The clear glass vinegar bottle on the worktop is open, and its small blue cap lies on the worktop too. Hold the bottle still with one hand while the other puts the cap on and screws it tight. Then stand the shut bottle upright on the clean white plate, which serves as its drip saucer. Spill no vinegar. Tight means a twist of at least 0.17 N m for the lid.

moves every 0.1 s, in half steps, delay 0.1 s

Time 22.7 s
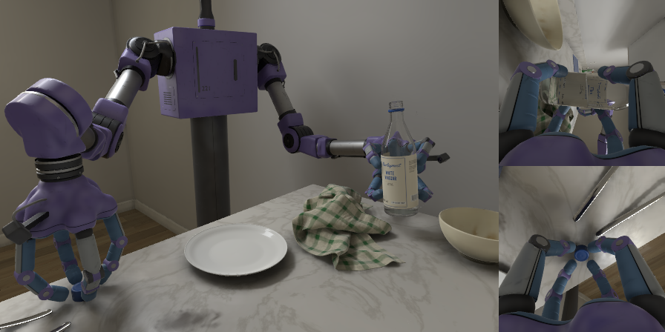C515 R429580367500600500429500570041t500469677i529500676m500529676r471500676 L580556423467505406558423475086t500554677i552503678m496448677r447494678

R500506500t500508502i494500503m500494503r507500503 Lt499480493
R500506500t500508502i494500503m500493503r507500503 Lt499480493
Rt500503500i495500500m500496500r501500500 Lt499480493
R498506500t500506496i491500495m500491495r509500495 Lt499480493
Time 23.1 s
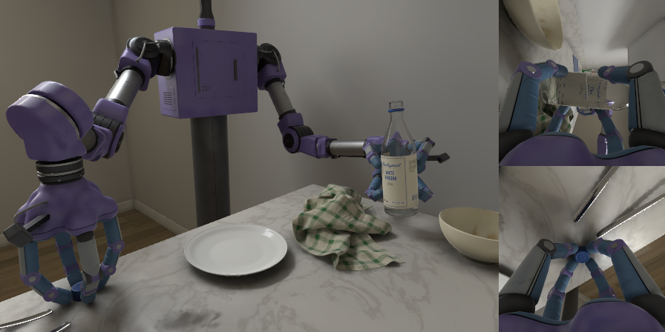C515 R429581367500600500429500570028t500476680i525500680m500524680r476500680 L580555423467505406558423475086t500554677i552503678m497448677r447494678

Rt500511493i484500490m501484490r517500490 Lt499480493
Rt500514491i480500487m501480487r522500487 Lt499480493
Rt500513493i481500489m501481489r520500488 Lt499480493
Rr520500489 Lt499480493
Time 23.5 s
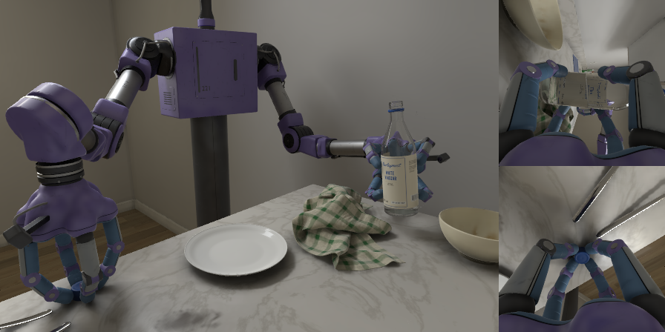C515 R429581367500600500429500570025t500478678i523500677m499522677r478500678 L580556423467505406558423475086t500554677i552503678m497448677r447494678

R500494500500498500500 L500498500500500498500t499480493
R502478502498494500500 L502500502501498494500t499480493
R515456505498488498500 L502500502500498492500t499480493
R535440510495484497500 L502502502502498489500t499480493
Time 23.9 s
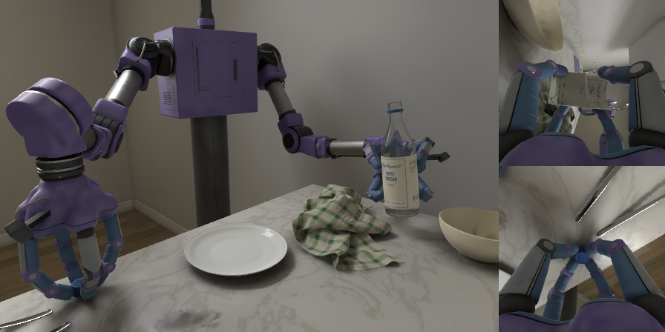C515 R430578367500600499427501568025t500478678i523499677m499522677r478500678 L580556423467507406556421475086t500554677i552503678m497448677r447494678

R561438515495482497500 L504502501502498489500t499480494
R583446520495480497500 L504502501501498487500t499480494
R596456523497480495500 L506502501501498487500t498480493
R600460524497482495500 L504502501502500489500t498480493
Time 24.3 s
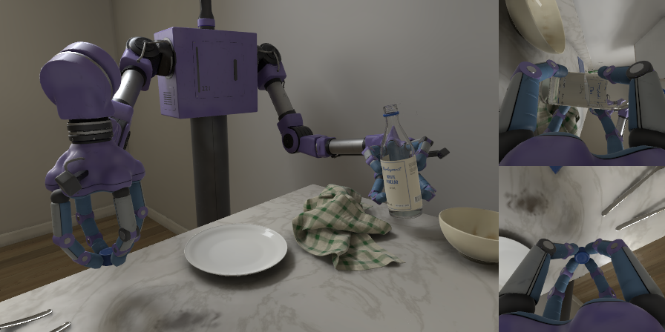C515 R444566371503600495418505557025t500478678i523499677m499522677r478500678 L581557423469510405549417475086t500554677i552503678m497448677r447494678

R600460524497484495500 L504500501500500490500t498480493
R600462526497484495500 L505502503501498487500t498480493
R598462527495484495500 L504502501501498487500t498480493
R597464529495482495500 L504502501502498489500t498480494
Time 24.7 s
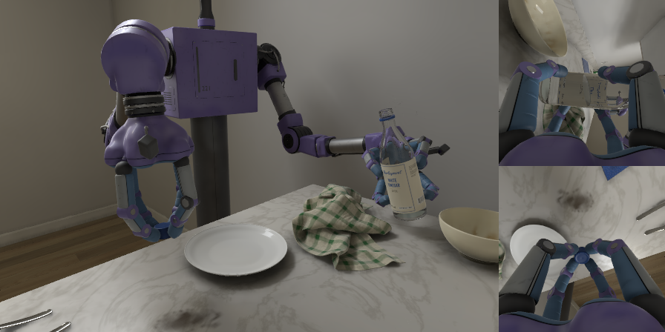C515 R465558376508599493412510547025t500478678i523499677m499522677r478500678 L582558423471514405542413474086t500554677i552503678m497448677r447494678

R597462531495482495500 L504500501502500489500t498480494
R598464533496484493500 L504500501502500489500t498480494
R596462535496484493500 L502500502500500492500t498480493
R594462536496484493500 L502500502t498480493
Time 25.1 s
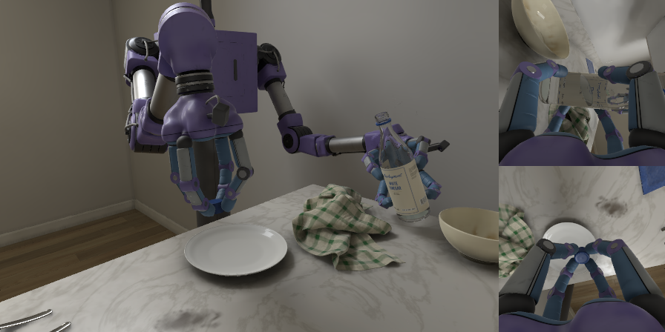C515 R485551382513599491408515535025t500478678i523499677m499522677r478500678 L583559423473517405536410473086t500554677i552503678m497448677r447494678

R595460538494484493500 Lt498480493
R593458540494484493500 Lt498480494
R592458543496482493500 Lt498480494
R590458543496482491500 Lt498480494
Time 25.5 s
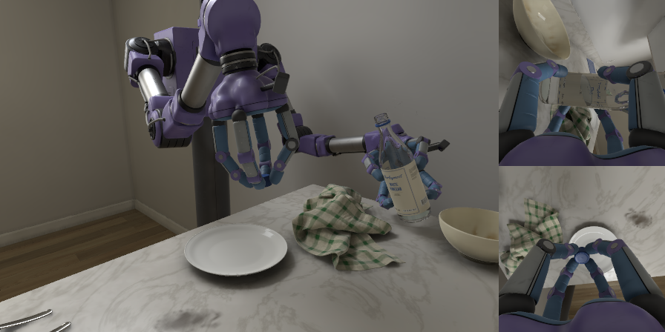C515 R506542390519598489405521523025t500478678i523499677m499522677r478500678 L583559424473518405535410473086t500554677i552503678m497448677r447494678

R590458545496484491500 Lt498480493
R589458549496484491500 Lt498480493
R585456550496484493500 Lt498480493
R583456551496484493500 Lt498480494
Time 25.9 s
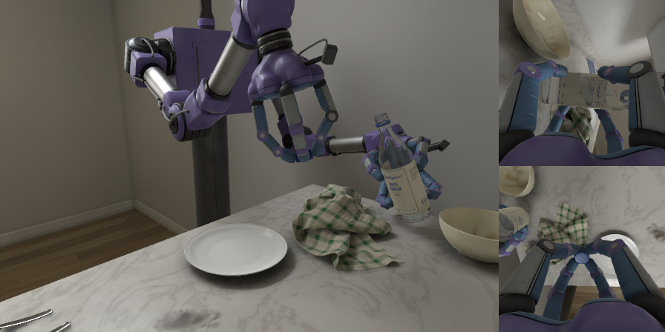C515 R525533400526596489404527511025t500478678i523499677m499522677r478500678 L583559424473518405535410473086t500554677i552503678m497448677r447494678

R583452551496482493500 Lt498480494
R583452551496482493500 Lt498480494
R583452551498482492500 Lt498480494
R584454553500482492500i482501490m502482490r520499489 Lt498480493
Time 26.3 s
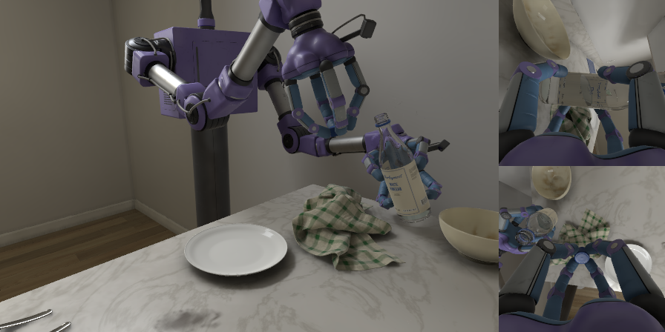C515 R542523411532594490405532498025t500478678i523499677m499522677r478500678 L583559423473518405535410473086t500554677i552503678m497448677r447494678

R579460550500484492500 Lt498480493
R572466545500486492500 Lt498480493
R557474536501488494500 Lt498480494
R543480527501490496500 Lt498480494
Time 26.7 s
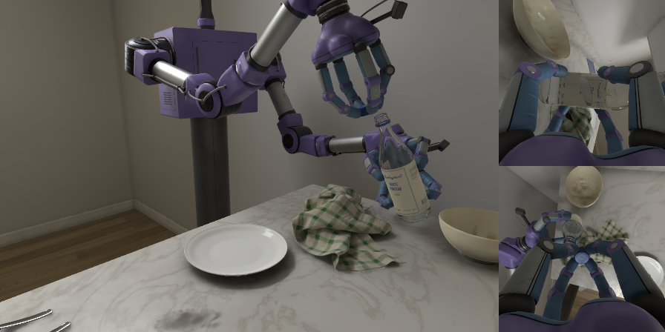C515 R559515421537593494408536487025t500478678i523500677m499522677r478500678 L583559424473518405535410473086t500554677i552503678m497448677r447494678

R526488517 Lt498480494
Lt498480494
R503498503 Lt498480493
Lt498480493
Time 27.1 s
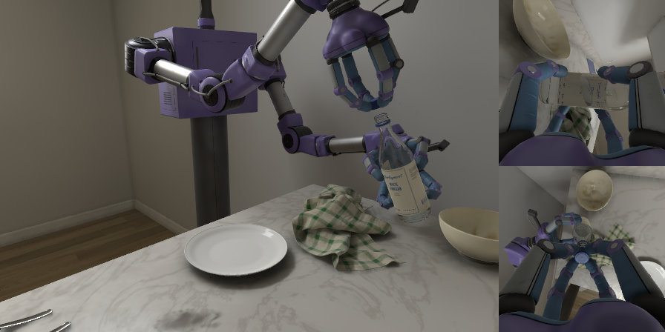C515 R564513424538592496409537484025t500478678i523500677m499522677r478500678 L583559424473518405535410473086t500554677i552503678m497448677r447494678

Lt498480494
Lt498480494
Lt498480494
L498496500t498480494
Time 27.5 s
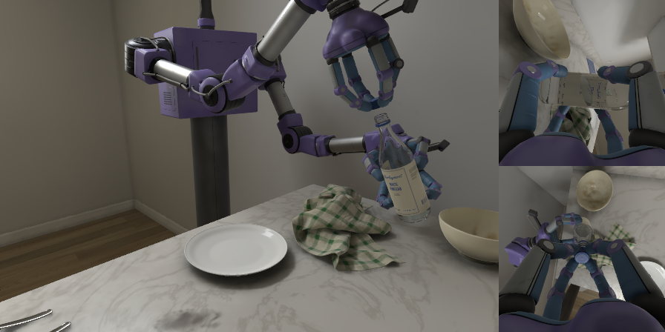C515 R564513424539592496409538484025t500478678i523500677m499522677r478500678 L583559424473518405535410473086t500554677i552503678m497448677r447494678

L498494500t498480494
R498500500 Lt498480494
Lt498480493
Lt498480493
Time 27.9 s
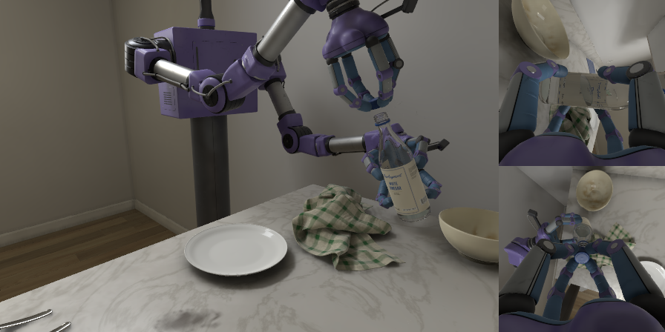C515 R564513424539592496409538485025t500478678i523500677m499522677r478500678 L583559424473518405535410473086t500554677i552503678m497448677r447494678

R500500500 Lt498480494
Lt498480494
Lt498480494
Lt498480494
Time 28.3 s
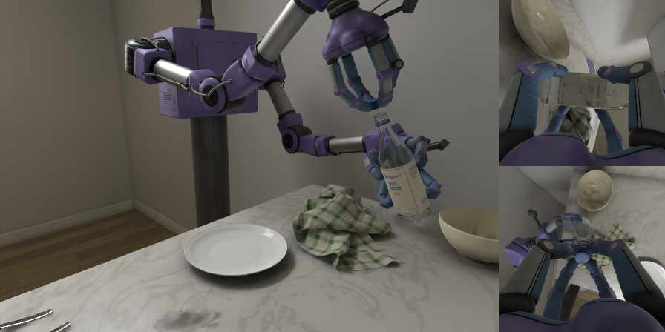C515 R564513424539592496409538485025t500478678i523500677m499522677r478500678 L583559424473518405535410473086t500554677i552503678m497448677r447494678

Lt498480494
Lt498480494
Lt498480494
Lt498480494
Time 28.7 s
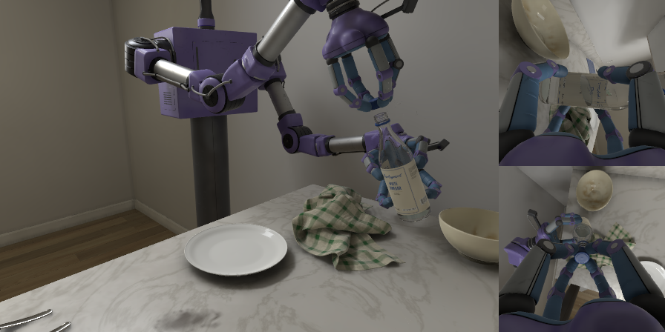C515 R564513424539592496409538485025t500478678i523500677m499522677r478500678 L583559424473518405535410473086t500554677i552503678m497448677r447494678

Lt498480494
R500502498 Lt498480494
R497506497 Lt498480494
R497508497 Lt498480494
R500508498 Lt498480494
R502508500 Lt498480494
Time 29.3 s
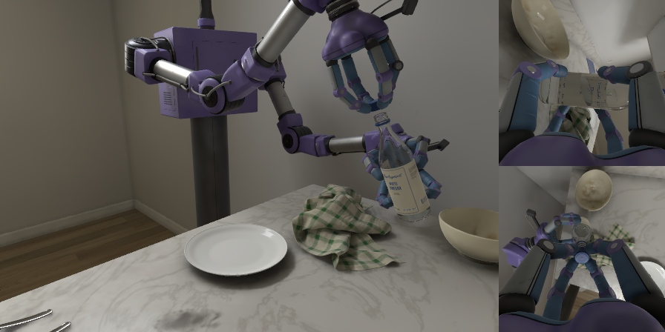C515 R563514423539592496409538485025t500478678i523500677m499522677r478500678 L583559424473518405535410473086t500554677i552503678m497448677r447494678

R504508501 Lt498480494
R504508501 Lt498480494
R502508502 Lt498480494
R502506500 Lt498480494
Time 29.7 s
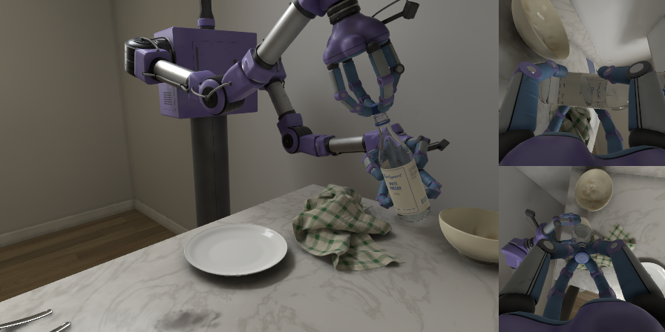C515 R564516423539592496409538485025t500478678i523500677m499522677r478500678 L583559424473518405535410473086t500554677i552503678m497448677r447494678

R502504500 Lt498480494
R502504500 Lt498480494
R502506500 Lt498480494
R504508501 Lt498480494
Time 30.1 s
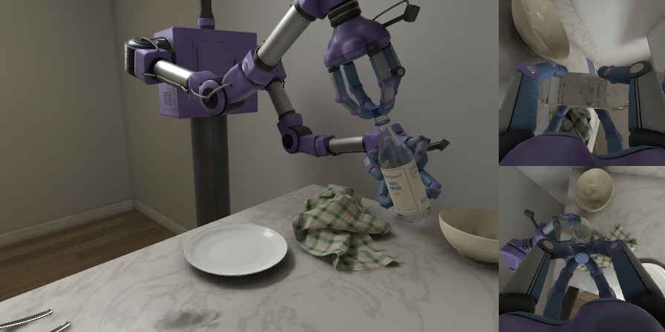C515 R564517423539592496409538484025t500478678i523500677m499522677r478500678 L583559424473518405535410473086t500554677i552503678m497448677r447494678

R504510501 Lt498480494
R504512501 Lt498480494
R504514501 Lt498480494
R504514501 Lt498480494
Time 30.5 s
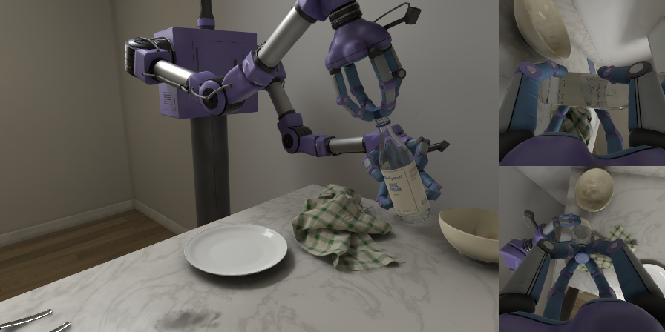C515 R565518423539592496409538484025t500478678i523500677m500522677r478500677 L583559424473518405535410473086t500554677i552503678m497448677r447494678

Rt499513493m500482491r519498490 Lt498480494
Lt498481494
Lt498481494
Lt498481494
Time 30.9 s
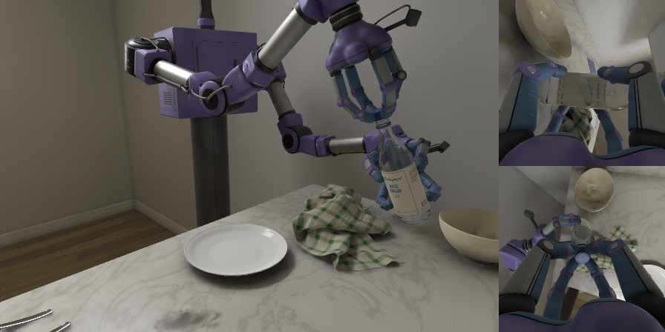C515 R565519423539592496409538484025t500478677i523500678m500523678r478500677 L584560424473518405536411473086t500553677i553502678m497447677r447493677

Lt498481494
R502510502 Lt498481494
R502512502 Lt498481494
Lt498481494
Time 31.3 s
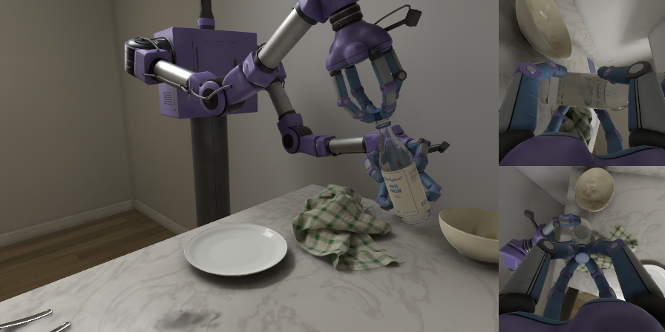C515 R565519423539592496409538484025t500478677i523500678m500523678r478500677 L584560424473518405536411473086t500553677i553502678m497447677r447493677

Lt498481494
Lt498481494i471479488
Lt498481494
Lt498481494
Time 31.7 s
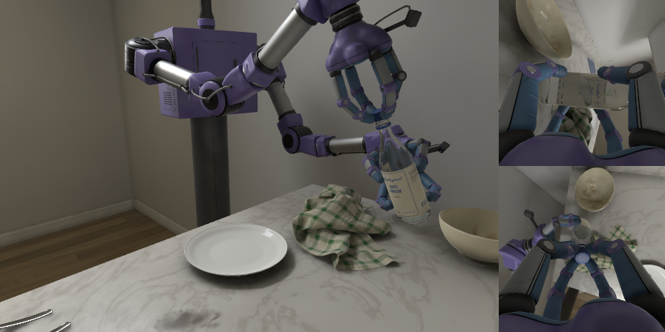C515 R565519423539592496409538484025t500478677i523500678m500523678r478500677 L584560424473518405536411473086t500553677i553502678m497447677r448493677

Lt498481494
Lt498481494
R502508502502504502500 Lt498481494
R500504502504510501500 Lt498481494
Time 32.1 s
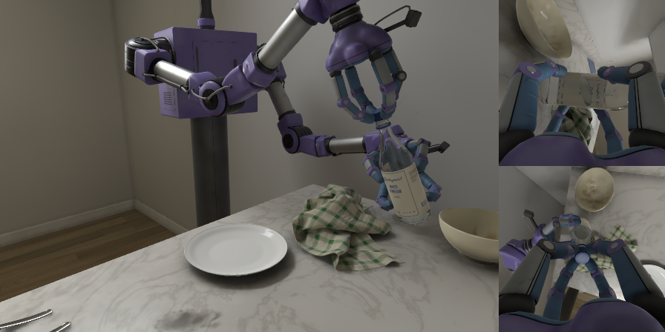C515 R565519423539592496409538485025t500478677i523500678m500523678r478500677 L584560424473518405536411473086t500553677i553502678m498447678r448493677

R498500502506516499500 Lt498481494
R497498503506518499500 Lt498481494
R497498503506514501500m500481489r518498490 Lt498481494
R498496500502508500500 Lt498481494
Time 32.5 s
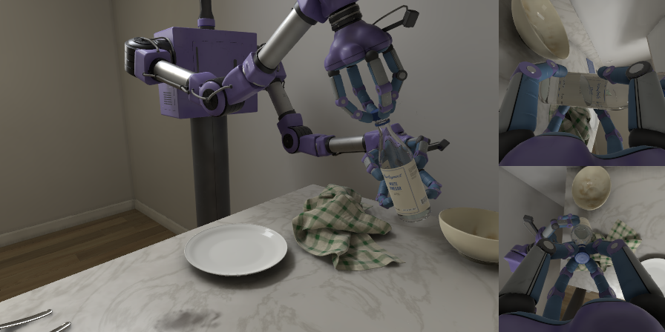C515 R565519423538592496408538496025t500478677i523500677m499523678r478499678 L583558423473518405535410473086t500553677i553503678m497448677r447493678

Lt498481494
R500498500500500500500 Lt498481494
Lt498481494
Lt498481494
